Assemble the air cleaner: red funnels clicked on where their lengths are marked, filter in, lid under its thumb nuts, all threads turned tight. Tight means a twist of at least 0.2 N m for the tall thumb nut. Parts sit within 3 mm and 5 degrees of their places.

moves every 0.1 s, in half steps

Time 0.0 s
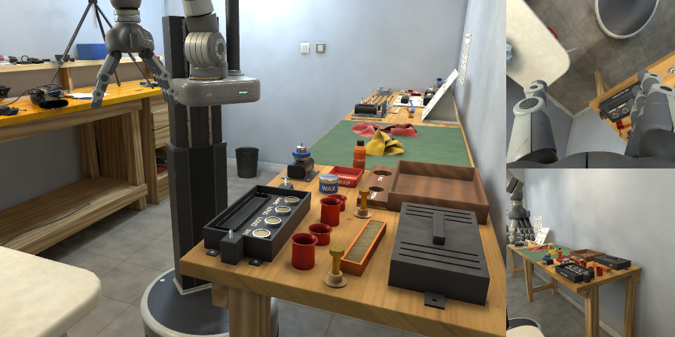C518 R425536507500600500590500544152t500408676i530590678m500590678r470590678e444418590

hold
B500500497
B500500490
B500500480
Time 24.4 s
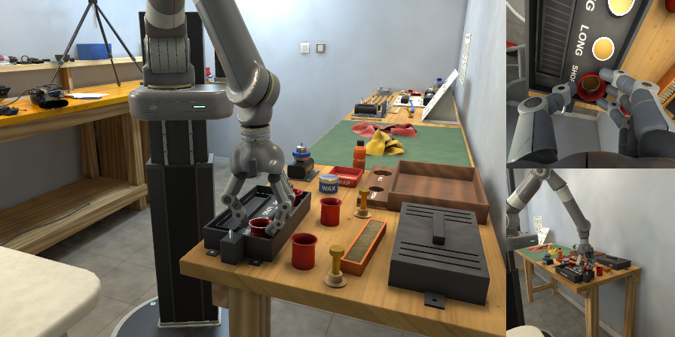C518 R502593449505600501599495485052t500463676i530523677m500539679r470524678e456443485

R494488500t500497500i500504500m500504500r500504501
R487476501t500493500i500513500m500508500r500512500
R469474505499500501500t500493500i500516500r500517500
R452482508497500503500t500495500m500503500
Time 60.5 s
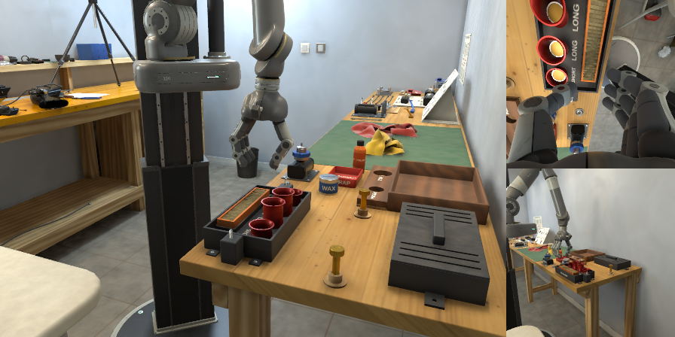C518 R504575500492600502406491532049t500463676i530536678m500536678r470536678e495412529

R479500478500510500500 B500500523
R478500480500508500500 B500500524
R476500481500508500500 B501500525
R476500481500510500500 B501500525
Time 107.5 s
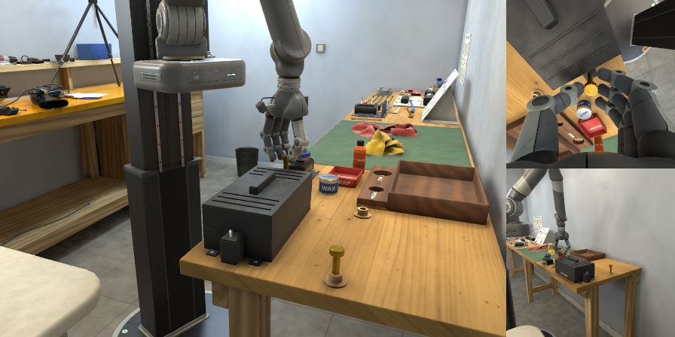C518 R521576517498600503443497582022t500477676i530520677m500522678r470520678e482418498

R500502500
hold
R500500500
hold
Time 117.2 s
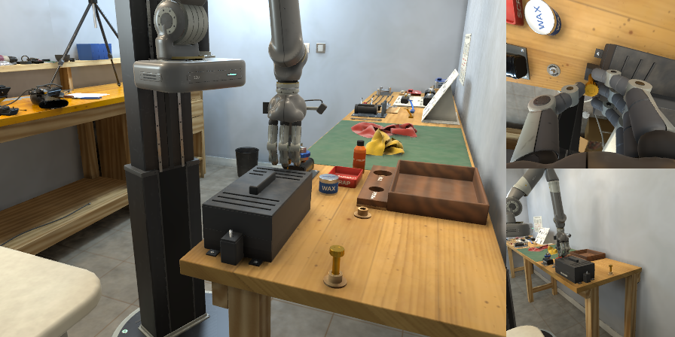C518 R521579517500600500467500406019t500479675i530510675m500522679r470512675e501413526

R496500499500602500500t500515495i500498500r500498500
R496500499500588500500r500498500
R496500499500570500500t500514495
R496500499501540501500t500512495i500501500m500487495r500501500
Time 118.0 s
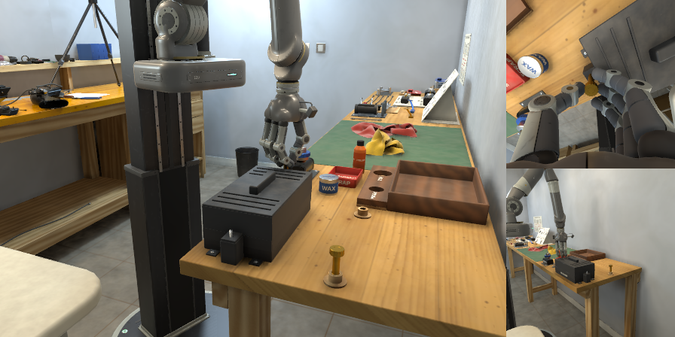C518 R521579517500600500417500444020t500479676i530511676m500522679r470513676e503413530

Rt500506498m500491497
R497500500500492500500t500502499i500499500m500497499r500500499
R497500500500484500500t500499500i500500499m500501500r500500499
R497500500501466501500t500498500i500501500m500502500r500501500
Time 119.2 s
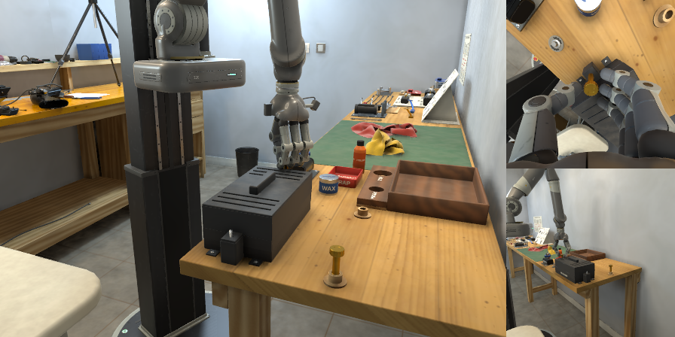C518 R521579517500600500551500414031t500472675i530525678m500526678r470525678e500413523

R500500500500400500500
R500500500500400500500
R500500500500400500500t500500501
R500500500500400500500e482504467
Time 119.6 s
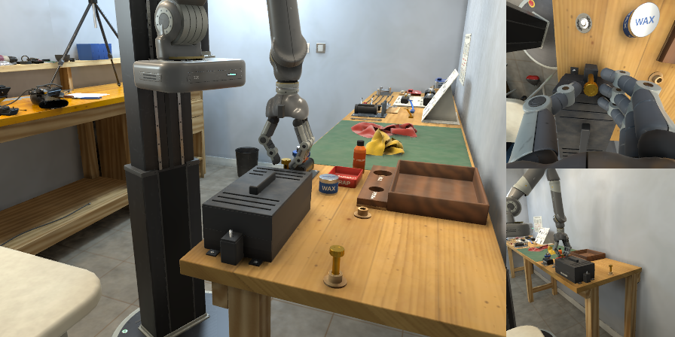C518 R521579517500600500597500476031t500472676i530526678m500526678r470526678e498414519

R500500500500400500500
R499500499500400500500
R497500500500400500500
R500500500500398500500
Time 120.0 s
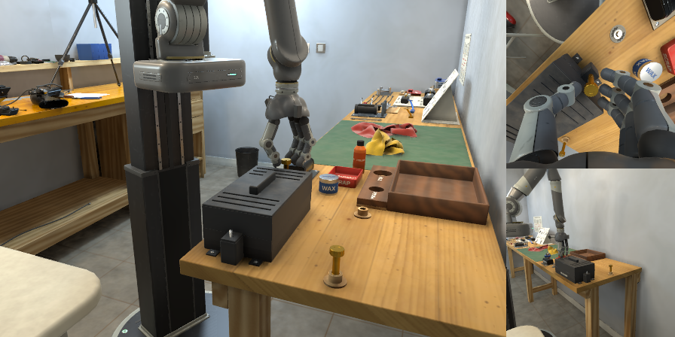C518 R521579517500600500586500552031t500472676i530526678m500526678r470526678e493415512

R500500500500398500500
R500500500500400500500
R500500500500400500500
R500500500500400500500
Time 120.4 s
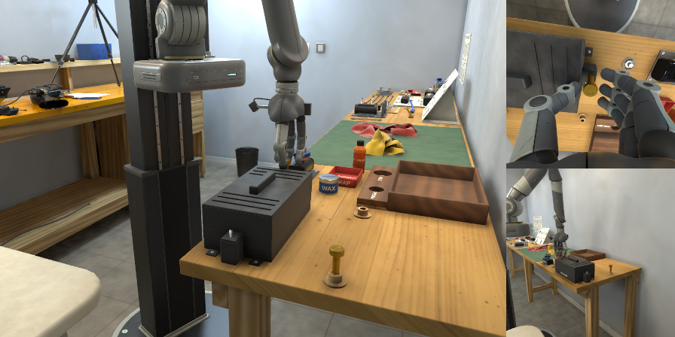C518 R521579517500600500524500597031t500472676i530526678m500526678r470526678e490416506

R500500500500400500500
R500500500500400500500
R500500500500402500500
R500500500500414500500
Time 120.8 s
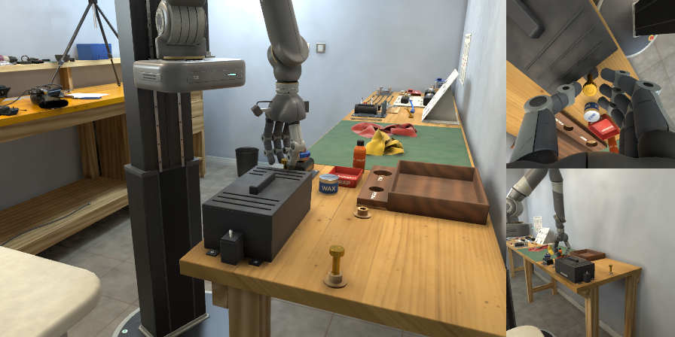C518 R521579517500600500451500587031t500472676i530526678m500526678r470526678e486418501

R500500500500432500500
R500500500500458500500
hold
hold
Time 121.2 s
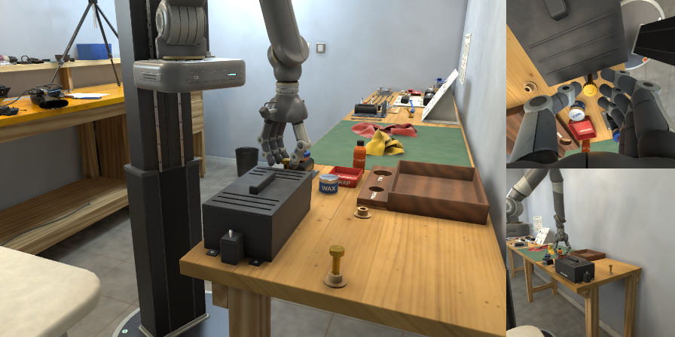C518 R521579517500600500430500571031t500472676i530526678m500526678r470526678e485419499

Rt500503500i500498500m500498500r500497500
R500498500500502500500t500506500i500496500m500495500r500495500
R500498500500508500500i500496500r500495500
R500500500500516500500t500506500i500496500m500495500r500495500
R500500500500534500500t500500499i500496500m500495500r500496500
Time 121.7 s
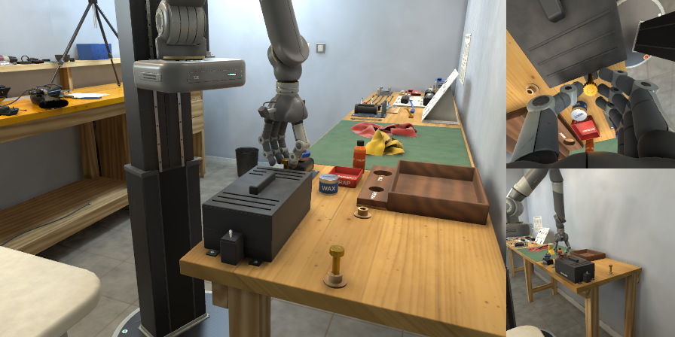C518 R521579517500600500435500576023t500476677i530522678m500522678r470521678e486419500

R499500501500556500500t500507497i500498499m500497499r500497499e504498507
R499500501500576500500t500521491i500492497m500490496r500491496
R500500500500590500500t500532485i500486495m500485494r500486494
R499500501500598500500i500488495m500484493
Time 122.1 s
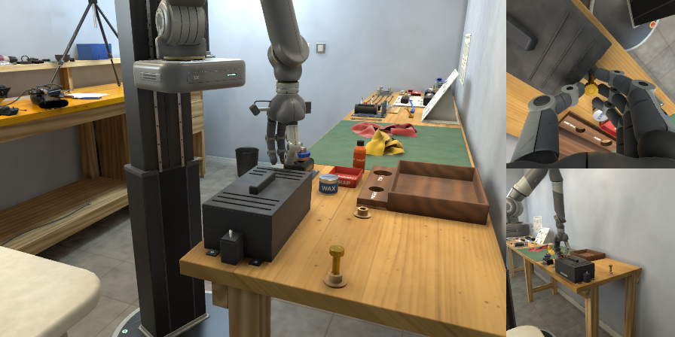C518 R521579516500600500485500599019t500480675i530513675m500522678r470512675e487418502

R497498506500600500500t500527487i500492497m500480493
R498498507500600500500t500522490i500498500m500479493r500498500
R501498507500602500500t500518492i500502502m500481494r500502502
R501498507500602500500t500516494i500504502m500484496r500503502
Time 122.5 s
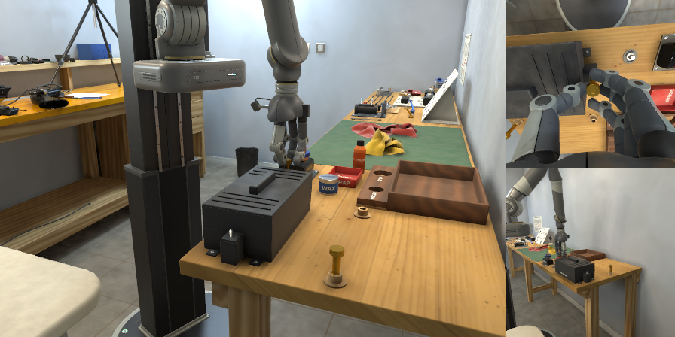C518 R521579516500600500559500581019t500482675i530507673m500524678r470506673e491416508

R503498506500600500500t500513495i500504502m500486496r500504502e515492524
R504498504500600500500t500511496i500504502m500487497r500504502
R504498504500602500500t500510496i500504501m500489496r500504501
R503498503500602500500t500508497i500504501m500490497r500504501
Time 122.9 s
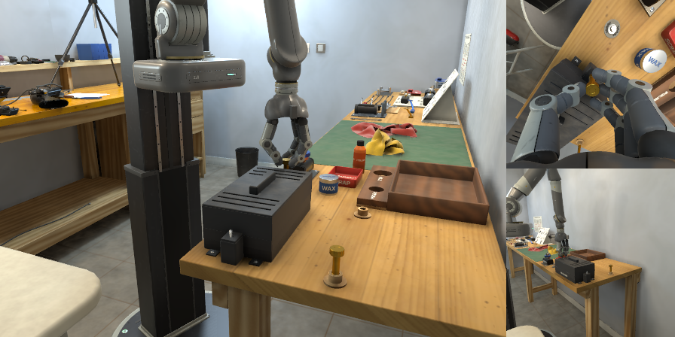C518 R520579517500600500599500516019t500481675i530512676m500524679r470510675e494414514

R504500501500600500500t500507498i500504501r500504501
R504500501500600500500m500488497
R503498500500602500500t500508497i500501500m500488496r500501500
R501500499500602500500
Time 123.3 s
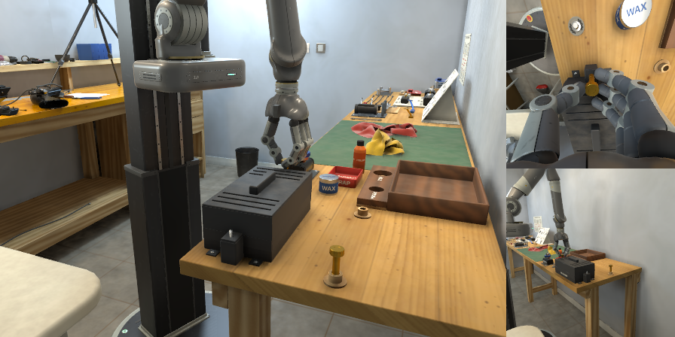C518 R521579517500600500581500441020t500480676i530515676m500523679r470514676e498413520

R501500499500600500500t500510496i500499500m500488496r500499500
R501498499500600500500
R500500497500602500500
R500500497500602500500
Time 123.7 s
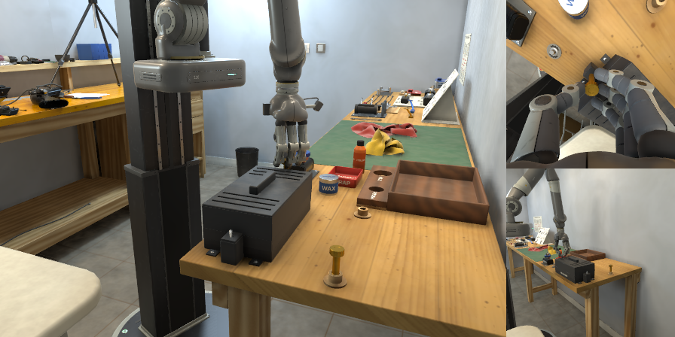C518 R521579517500600500515500401020t500480676i530514676m500523678r470513676e500413524

R500498497500600500500
R497498497500600500500
R497500497500600500500
R497500497500586500500
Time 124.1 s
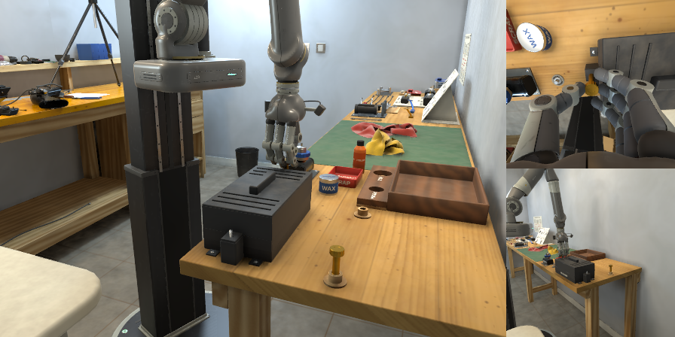C518 R522579517500600500441500419020t500479676i530514676m500522678r470513676e502413528

R496498499500566500500
R496498499500538500500
R496500499500514500500
hold
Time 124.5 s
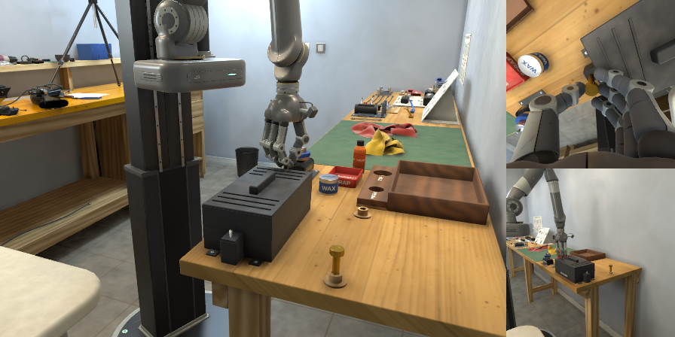C518 R522579517501600500418501443020t500479676i530514676m500522678r470513676e503413529

hold
R496498499501492501500t500506498m500494498
R496498499501482501500t500501500m500499500
R494500500500462500500t500499500i500502500m500501500r500501500
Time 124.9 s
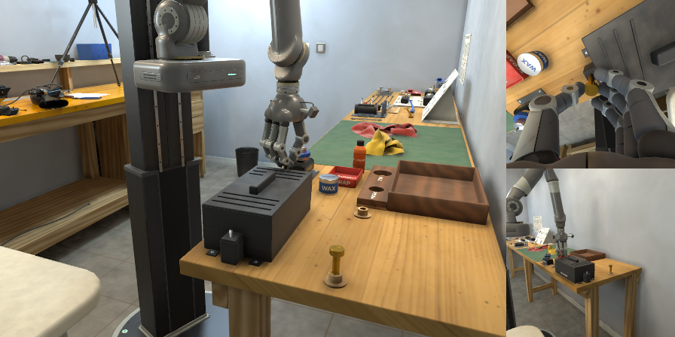C518 R522579517500600500421500439021t500478676i530514676m500522678r470513676e503413529

R496500501500442500500t500498500i500503500m500503500r500503500
R497500500500418500500t500497499i500505500m500504500r500505500
R499500499500400500500t500495500i500507501m500506500r500509501e489500480
R499500501500396500500t500495499i500507501m500502500r500509501
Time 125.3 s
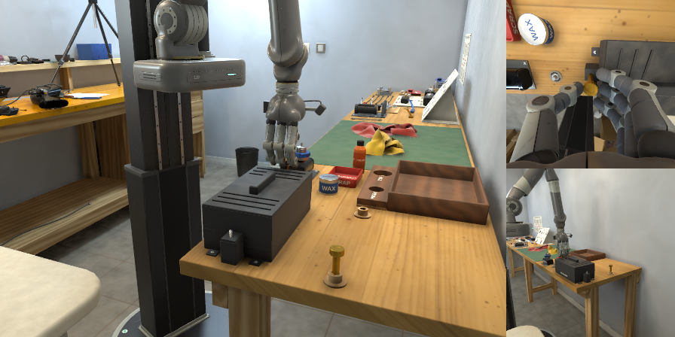C518 R521579517500600500468500405029t500475676i530519676m500527678r470518676e501413526

R500500500500396500500i500506501r500507501
R500500500500396500500t500499500i500504501m500498500r500504501
R500500500500396500500i500503501r500503501
R499500499500398500500e486500477
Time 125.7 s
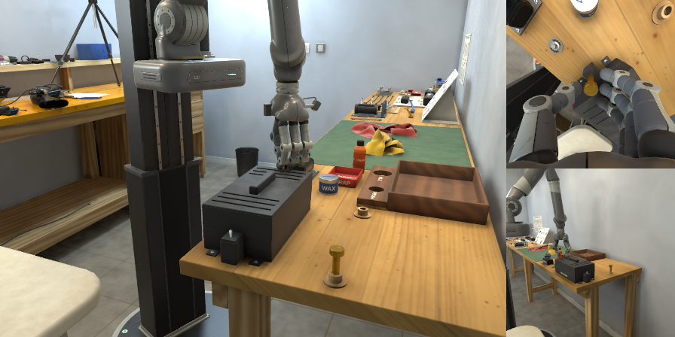C518 R521579517500600500548500412032t500472676i530525678m500526678r470525678e499413523

R499500499500398500500
R500500500500398500500
R500500500500398500500
R499500501500396500500
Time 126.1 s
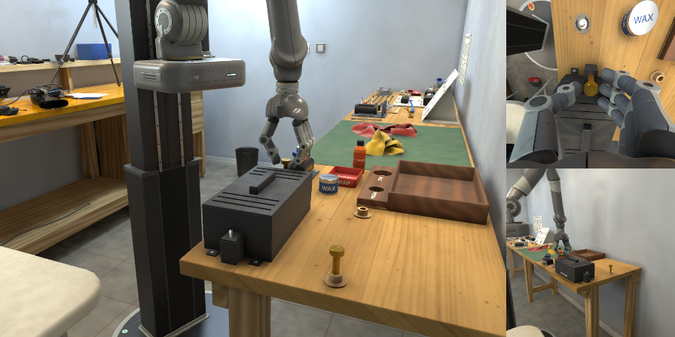C518 R521579517500600500596500473031t500472676i530526678m500526678r470526678e497414517

R499500501500396500500
R500500500500398500500e479506464
R500500500500398500500
R500500497500398500500
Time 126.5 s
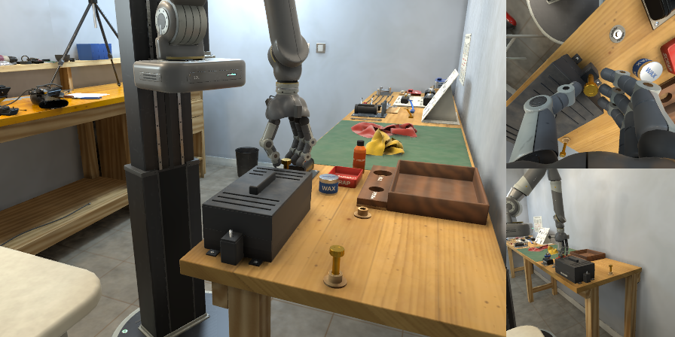C518 R521579517500600500586500551031t500472676i530526678m500526678r470526678e492415511

R500500500500396500500
R500500500500396500500
R500500500500398500500
R500500500500400500500
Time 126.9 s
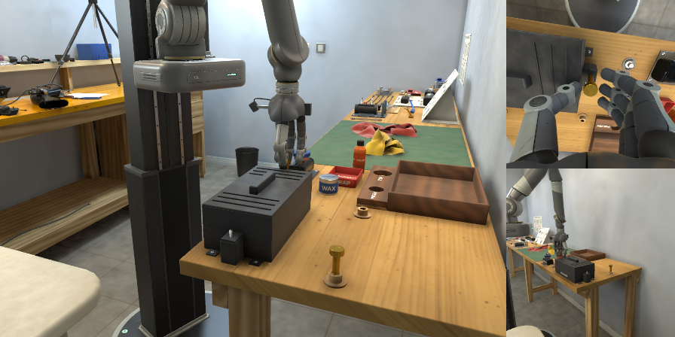C518 R521579517500600500523500597031t500472676i530526678m500526678r470526678e489417504

R500500500500400500500
R500500500500400500500
R500500500500402500500e483510474
R499500499500414500500
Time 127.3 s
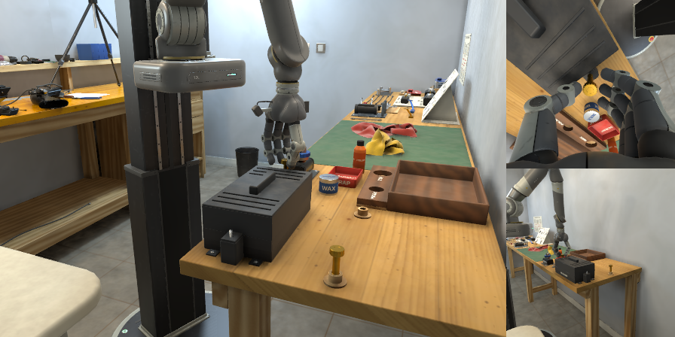C518 R521579517500600500449500586031t500472676i530526678m500526678r470526678e485419499

R499500499500430500500
R501498501500458500500
hold
R500500500
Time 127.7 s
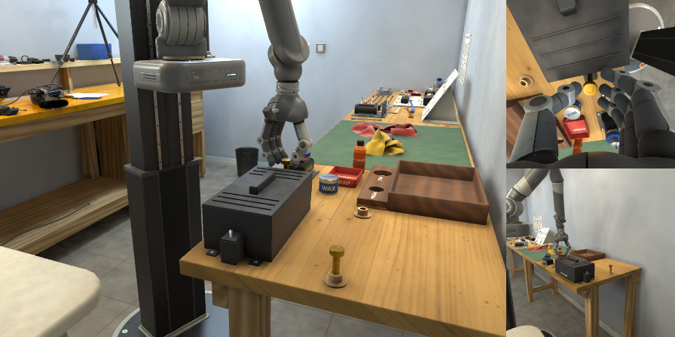C518 R521579517500600500423500564031t500472676i530526678m500526678r470526678e484420498

hold
Rt500503500i500498500m500497500r500498500
Rt500506500i500495500m500494500r500495500
hold
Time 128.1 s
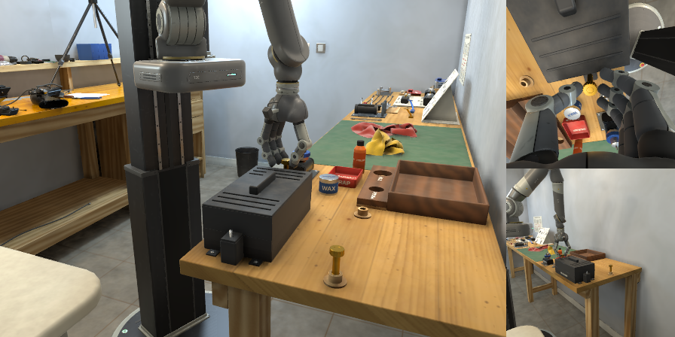C518 R521579517500600500423500564024t500475676i530523678m500522678r470523678e484420498

R500500500500506500500t500506500i500495500m500494500r500495500
R500500500500512500500t500504499i500499500m500497499r500499500e496500496
R499500501500530500500t500518493i500492497m500490496r500492497
R497500500500552500500t500529486i500487495m500484493r500487495
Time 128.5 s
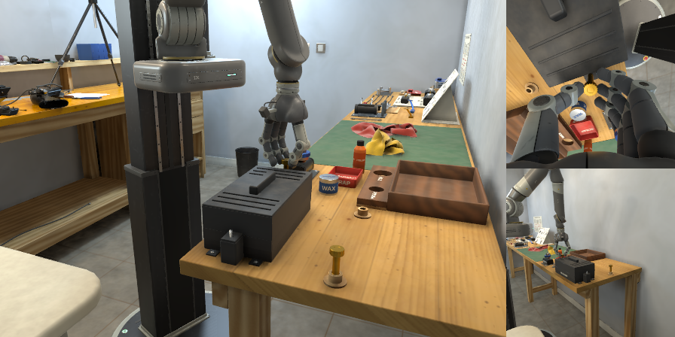C518 R521579517500600500436500577020t500478676i530517677m500521678r470517677e484420497

R497500500500574500500t500529486i500487495m500484494r500487495e518486527
R497498503500590500500t500526488m500481493
R496498507500598500500t500521491i500498500r500498500
R496498507500600500500t500518492i500501501m500481494r500501501
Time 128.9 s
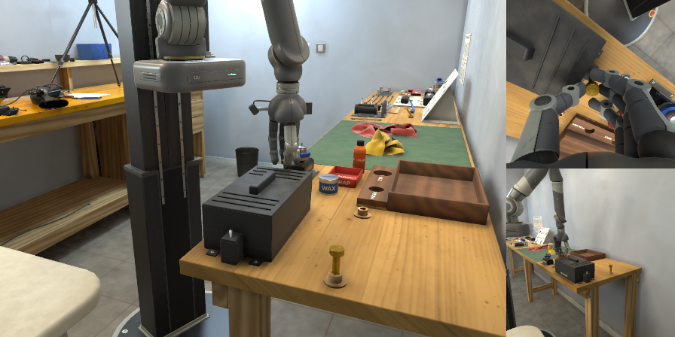C518 R521579516500600500499500600019t500481675i530507673m500523679r470507673e488418503

R497498506500600500500t500516494i500503502m500483495r500503502
R500498506500602500500t500514495i500504502m500486496r500504502
R500498506500604500500t500512495
R500498506500604500500t500511496i500503501m500488497r500504501
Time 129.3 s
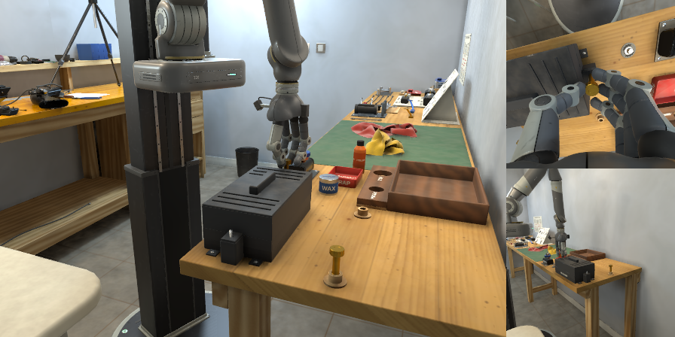C518 R521579516500600500570500571019t500480675i530511675m500523679r470511675e491416509

R501500504500604500500t500510497i500503501m500489497
R501500504500606500500t500509497i500503501m500488496r500503501
R503498503500604500500t500508497
R501500501500604500500
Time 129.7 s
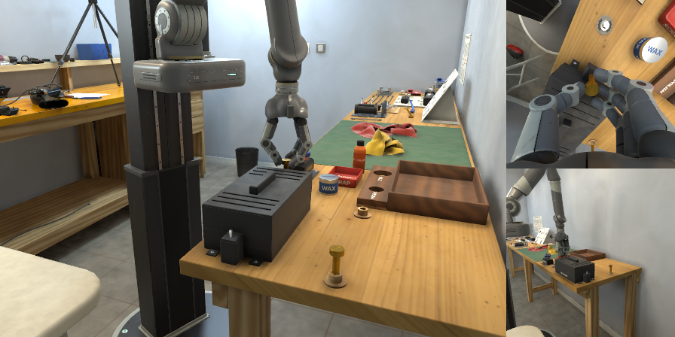C518 R521579517500600500600500499020t500479676i530514676m500522679r470514676e495414515

R501500501500604500500i500501500
R501498501500604500500
R501498499500604500500
R501500499500604500500t500510496i500499500m500487496r500499500
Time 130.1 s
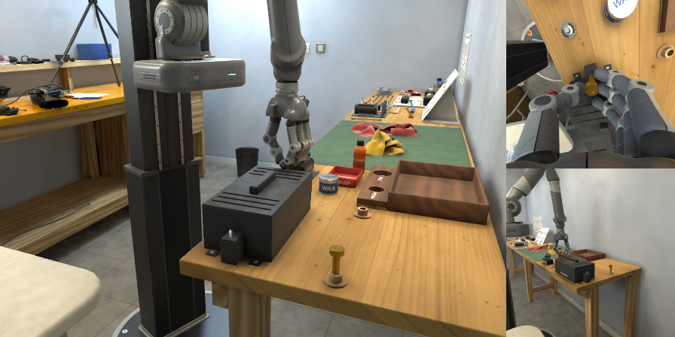C518 R521579517500600500568500426020t500479676i530514676m500522679r470514676e499413521

R501500499500604500500t500511496
R501498499500602500500m500487496
R499498499500602500500
R499500499500602500500
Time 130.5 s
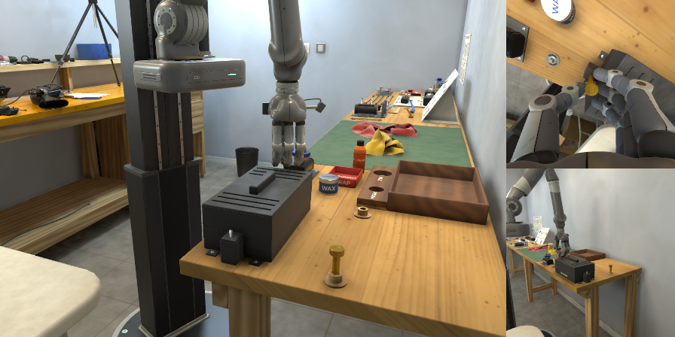C518 R521579517500600500494500400019t500479676i530513676m500522679r470513676e501413525

R499500499500602500500
R499498499500602500500t500509497r500501500
R497498497500592500500i500501500m500488497
R497500497500576500500
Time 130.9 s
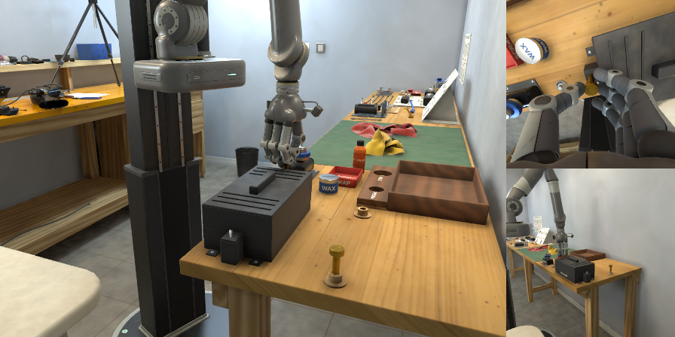C518 R521579517500600500428500430020t500479676i530514676m500522679r470514676e503413529

R497500500500548500500
R497498500500518500500m500489496
Rt500509497
hold
Rt500508497m500490497
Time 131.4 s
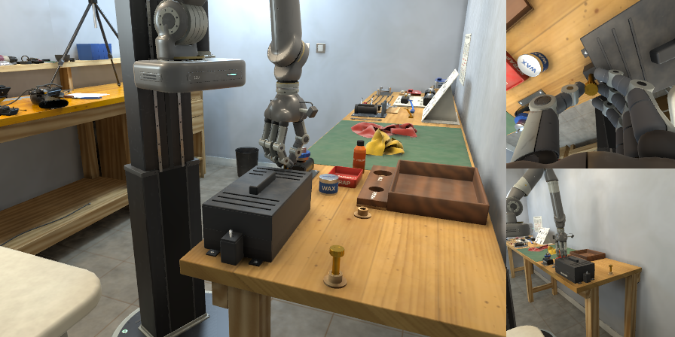C518 R521579517501600500418500442020t500479676i530514676m500522679r470514676e503413530

R497500500501494501500t500504499m500495499
R497500500501488501500t500500499m500501500
R497500500500472500500t500499500i500502500m500502500r500502500
R497500500500452500500t500498500i500503500m500503500r500503500
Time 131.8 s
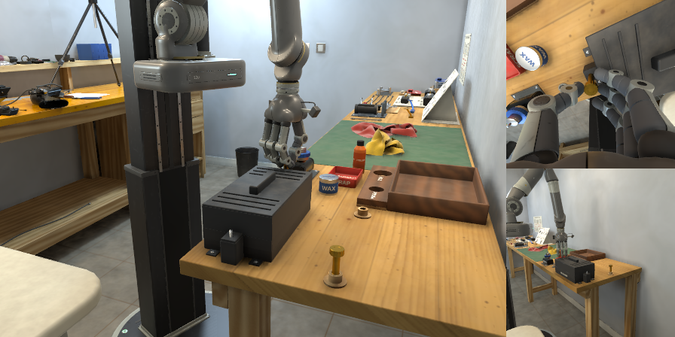C518 R521579517500600500429500430023t500476676i530515676m500523679r470515676e503413530

R497500500500428500500t500497500i500505500m500504500r500505500
R499500499500406500500t500495500i500508501m500506500r500508501
R500500500500396500500t500495499i500508501m500505499r500508501
R500500500500394500500t500497499i500506501r500506501
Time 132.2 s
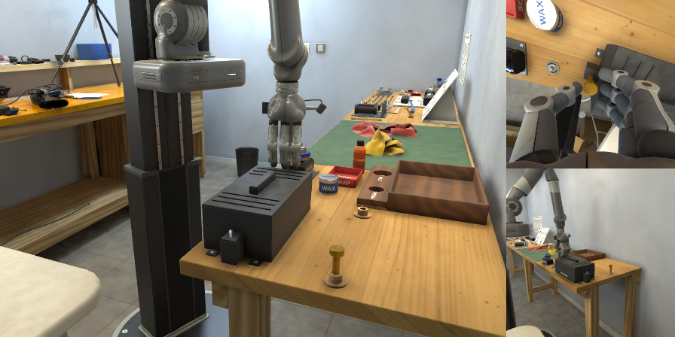C518 R521579517500600500493500400033t500472676i530523677m500528678r470523677e502413527

R500500500500394500500m500500499e486500474
R500500500500394500500i500502501m500498500r500502501
R499500499500394500500
R500500500500394500500
